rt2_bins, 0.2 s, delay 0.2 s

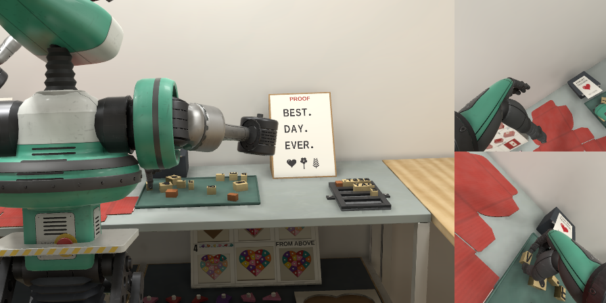R 532 -105 26, 0 -1 -100, 98 17 0, 10, tips 15 29 124, 15 65 125, 6 43 72, -10 40 63, -21 39 57. L 587 51 401, 0 0 -100, -100 0 0, 96, tips 15 12 123, 21 -106 124, 4 -106 125, -13 -107 122, -28 -104 102. Base. Camera -1196 -367 551, 97 2 -25, 1 -100 -4

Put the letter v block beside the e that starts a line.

0 128 126 142 128 128 128 255 128 128 128 128 128 128 128 128 126 128 128 127 128 128 127 128 128 128 128 128 128 0 128 128 128 128 128 128 128 128 128 128 128 128 128 128 128 128 128 128
